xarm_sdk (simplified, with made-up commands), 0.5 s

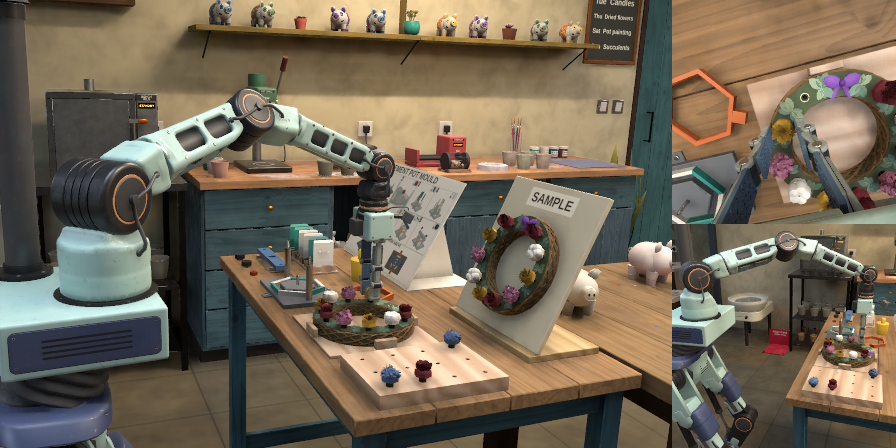R 639 283 70, 0 0 -100, -6 -100 -1, 32. Base. Camera -98 -1051 551, 43 88 -21, 90 -43 3
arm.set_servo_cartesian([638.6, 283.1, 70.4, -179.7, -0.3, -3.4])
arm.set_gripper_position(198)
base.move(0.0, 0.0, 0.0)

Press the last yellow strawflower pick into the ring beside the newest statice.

arm.set_servo_cartesian([639.3, 283.4, 72.7, -179.6, -0.3, -3.4])
arm.set_gripper_position(279)
base.move(0.1, 0.0, 0.0)
